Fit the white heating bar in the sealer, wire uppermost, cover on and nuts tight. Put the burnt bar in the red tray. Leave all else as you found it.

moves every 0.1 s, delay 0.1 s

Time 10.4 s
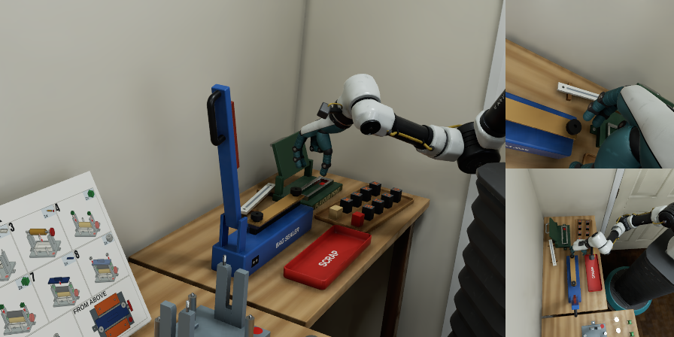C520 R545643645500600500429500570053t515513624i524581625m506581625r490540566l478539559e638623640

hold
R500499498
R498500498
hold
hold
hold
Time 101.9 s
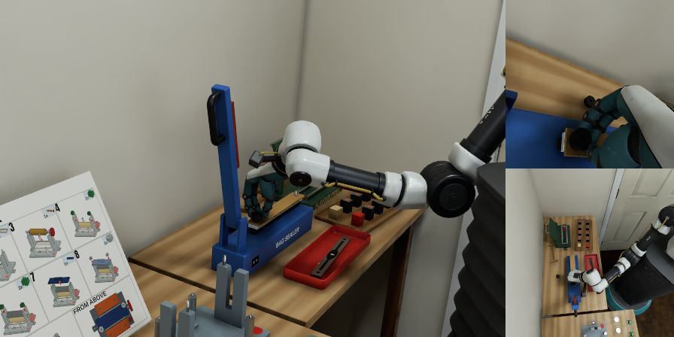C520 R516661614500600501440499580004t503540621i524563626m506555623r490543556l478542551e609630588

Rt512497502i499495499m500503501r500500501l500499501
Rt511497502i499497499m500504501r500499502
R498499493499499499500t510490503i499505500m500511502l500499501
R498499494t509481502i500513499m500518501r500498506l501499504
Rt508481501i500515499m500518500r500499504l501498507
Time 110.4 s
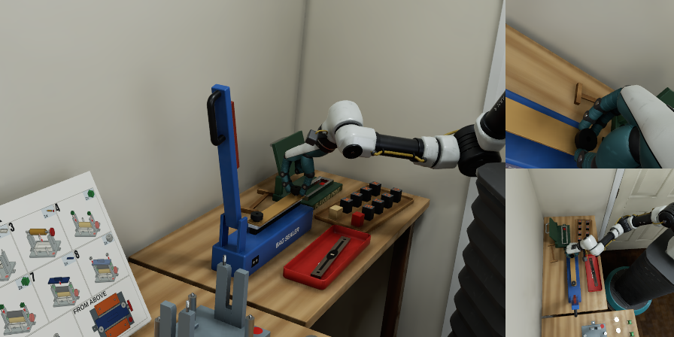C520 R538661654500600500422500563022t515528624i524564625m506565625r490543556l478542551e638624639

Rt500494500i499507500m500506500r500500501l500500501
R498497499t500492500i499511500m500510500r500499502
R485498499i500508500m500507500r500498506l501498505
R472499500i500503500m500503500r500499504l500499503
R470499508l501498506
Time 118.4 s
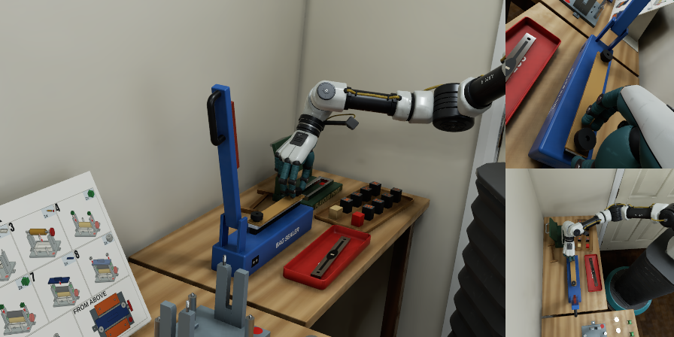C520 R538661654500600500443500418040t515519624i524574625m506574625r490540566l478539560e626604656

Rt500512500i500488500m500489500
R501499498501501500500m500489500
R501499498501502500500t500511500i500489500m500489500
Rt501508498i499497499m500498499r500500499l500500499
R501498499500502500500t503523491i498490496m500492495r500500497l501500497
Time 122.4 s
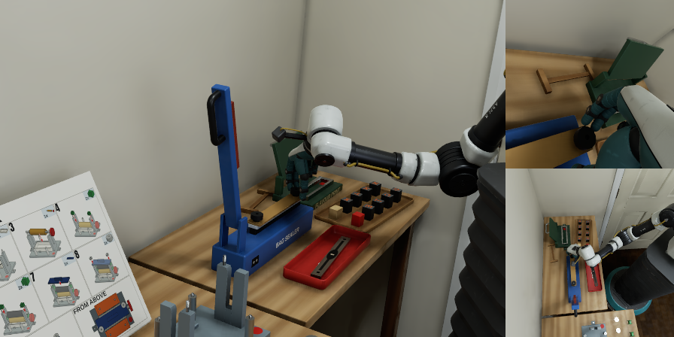C520 R539661653500600500474500597045t512514624i524573625m506574625r490541564l478540558e624630621

R500499499500498500500t504508500r500500502
R501498499500497500500
R501498498500495500500t501502500l500500501
R501498499500483500500
R501499500500465500500
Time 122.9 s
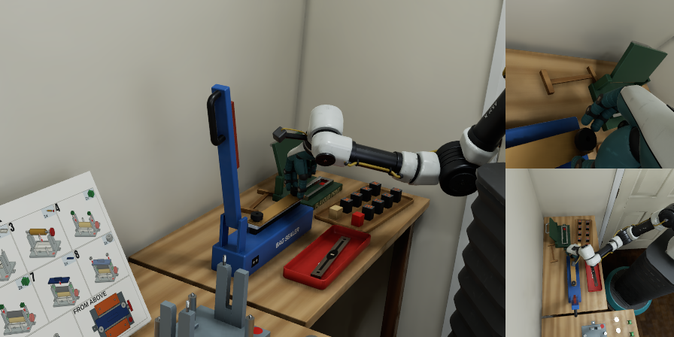C520 R538661653500600499465501594038t515520624i524573625m506573625r490541566l479539560e626630623

R501499501500451500500
R501498500500445501500
R501498500500443501500
R501497499500443501500
R501497499499447500500
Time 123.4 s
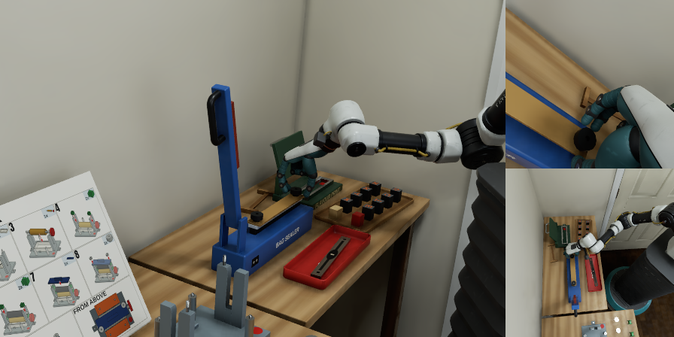C520 R539662654501600501405500532038t515520624i524573625m506573625r490541566l479539560e642617649

R500497499499454500500
R499498499499459501500
R499498499499471501500
R499498499499485501500
R500498499
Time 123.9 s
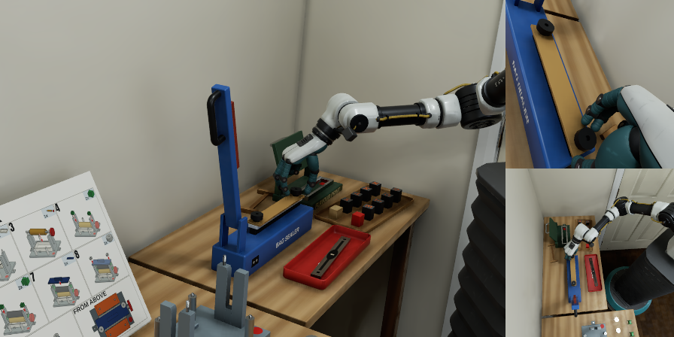C520 R538661654500600500403500475038t515520624i524573625m506573625r490541566l479539560e641603660

hold
hold
R500498499500501500500t500508500i500492500m500492500
R500499499501502499500t500511500i500488500m500488500
Rt500511500i500489500m500489500
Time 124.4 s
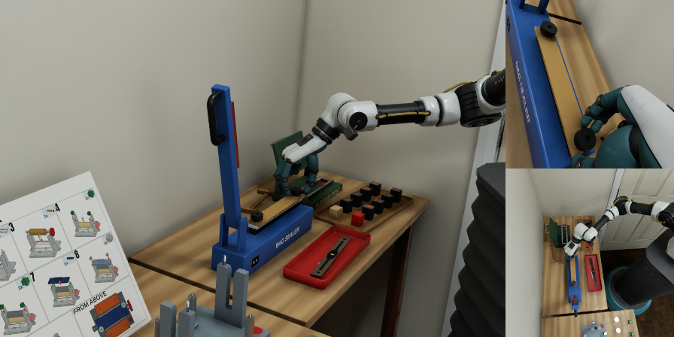C520 R539661654500600500403500475025t515526624i524567625m506567625r490541566l479539560e641603660

R500499498500502500500t500503499i499499499m500499499
Rt502516494i498494497m499494496r500500498l500500498
R501499499500502500500t504531487i497487495m499487493r500500497
R501498499500504500500t505537482i497481493m499482491l501500497
R500498499500508500500r500500497
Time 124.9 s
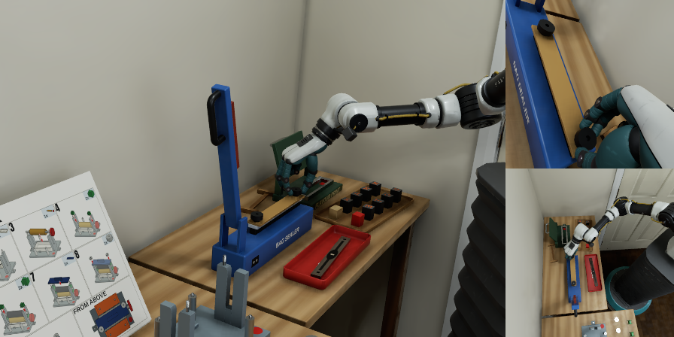C520 R539662654500600500402500479018t515531623i524565625m505564624r490541563l479539558e642603660

R500498499500518500500t505536482i497479492m500481491r500500497l501501498
R500498499500529500500l501500498
R500498499501536500500r500500497l500500498
R500498499501538500500t509536482l500500498
R500498500501538499500
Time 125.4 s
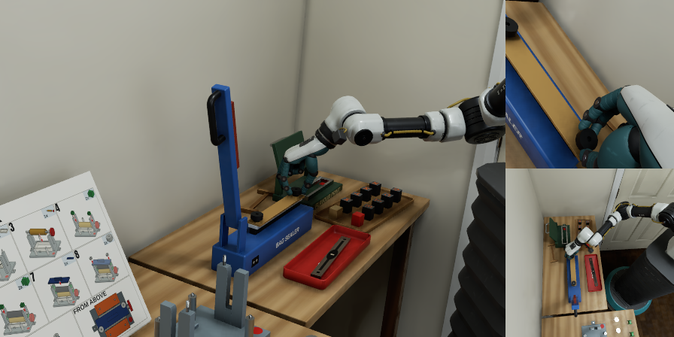C520 R538662653500600500403500523016t507532622i524563624m507565624r490540559l479540554e643614651

R500498500500537499500t515535483i496482493r500501497l500501498
R500498499501537499500t517533484l500501498
R501497499501538500500t519532485i497485494
R501497499501538500500t521531486i497486495m497482492r499501499l500501499
R502497499501538499500t524530487i497487495l500501499
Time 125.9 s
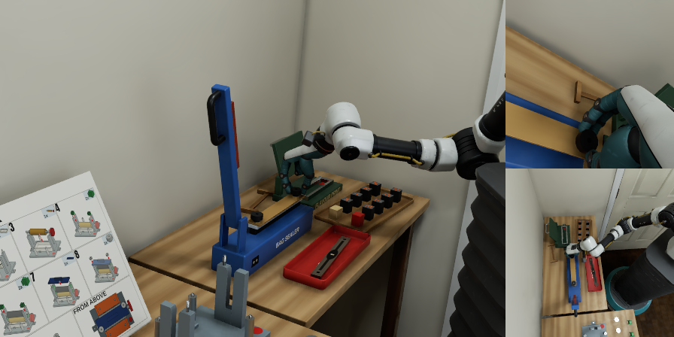C520 R538662654500600499434500575012t502535621i525561624m507562624r490542557l478541552e635627633

R501497497500538499500t525528488m499486494r500502499
R499496495500535500500t513522492i497488496m500492497
R496496494500523500500i497483495m500495499
R495496494500510500500t511517495i497484496m500496500
Rt511513496i498485496m500497500
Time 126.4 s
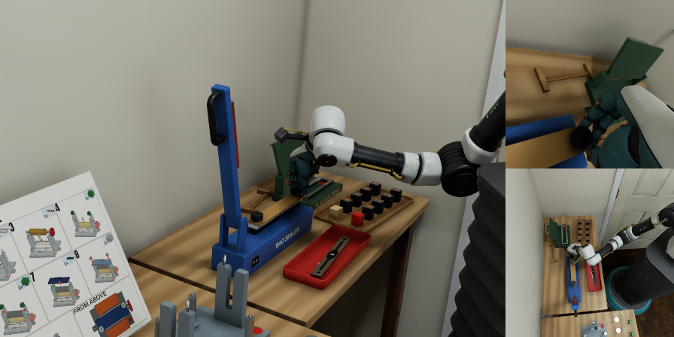C520 R540662654501600500475500597003t505541620i524564626m505554622r490543556l478542551e625630621

Rt511509498i498487497m500499500
Rt510504499i499490497m500501500
R494498495t510501501i499492498m501503501r499500501
R494498495t510488503i499503499m501513503r499499502l500500502
Rt508474503i499515499m501524503r500499505l501497505
Rt508470503i500519499m500526502r500498505l501497507
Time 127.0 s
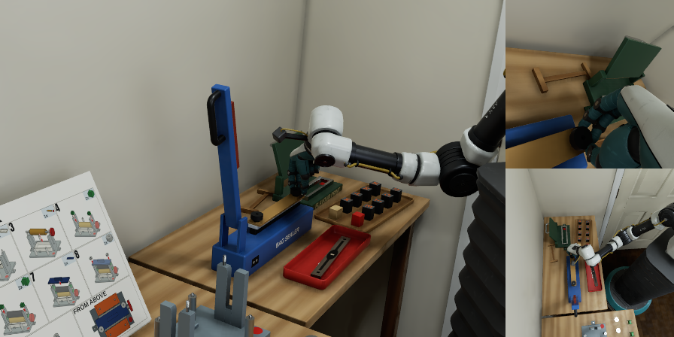C520 R540662654501600500475500597013t505536622i524567626m506563624r490543557l478542552e624630621

Rt507476501i500516500m500517500r500499504
Rt503489500i500507500l500500504
R501493501500500500500t502497500r500500502
R502484500t500501500r500500502
R501472498500496500500r500500502
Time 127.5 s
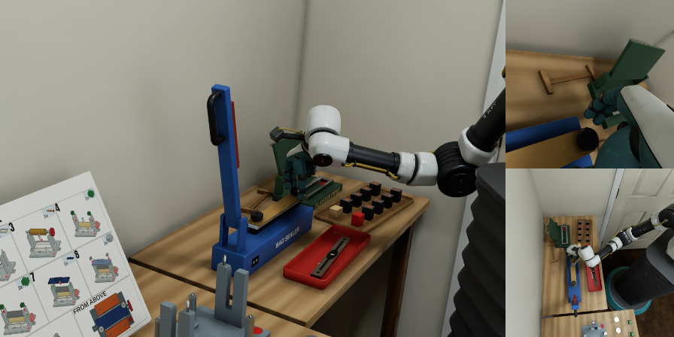C520 R538660653500600500474501597061t515508624i524585626m506584625r490541563l478539559e623630622

R500463494500489500500r500500502
R498462483500483500500
R496468468500482500500r500499501
R494474454500483500500r500499501
R494476449500484500500
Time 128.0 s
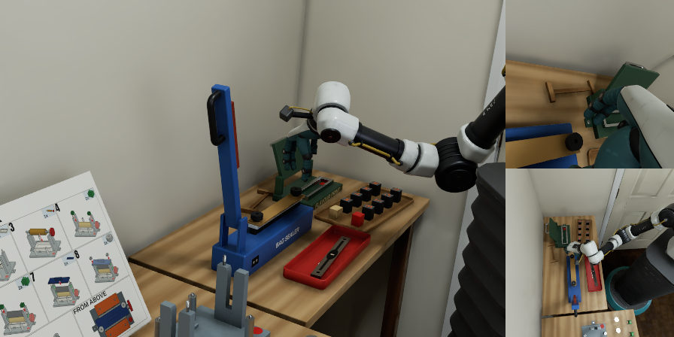C520 R537645645500600500455501589060t515509624i524585626m506584625r490541566l478539560e621630619

R495481459500488500500
R498489478500493500500
hold
hold
hold
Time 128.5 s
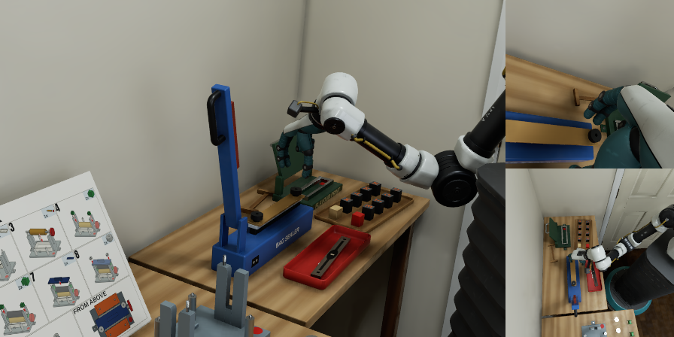C520 R535639633500600500443500582060t515509624i524584626m506584625r490540566l478539560e618632610

hold
hold
hold
hold
hold
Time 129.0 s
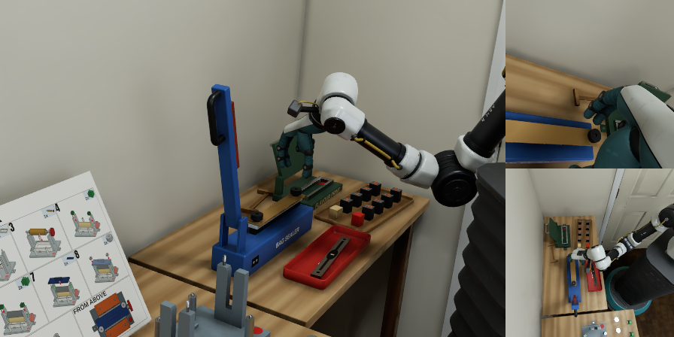C520 R535640633500600500443500582060t515509624i524584626m506584625r490540566l478539560e618632610

hold
hold
hold
hold
hold
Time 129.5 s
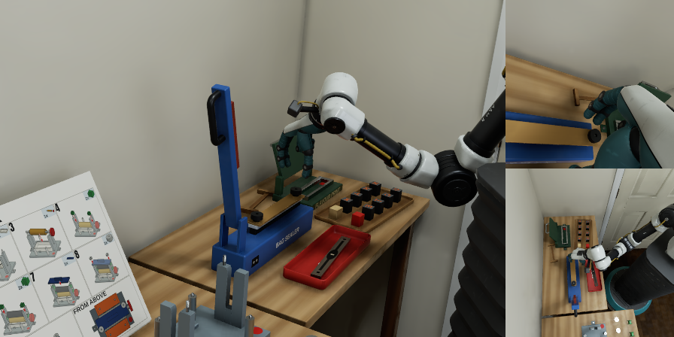C520 R535640633500600500443500582060t515509624i524584626m506584625r490540566l478539560e618632610

hold
hold
hold
hold
hold
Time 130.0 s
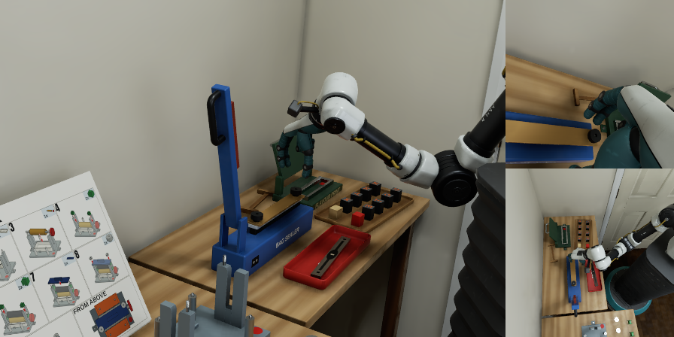C520 R535640633500600500443500582060t515509624i524584626m506584625r490540566l478539560e618632610

done
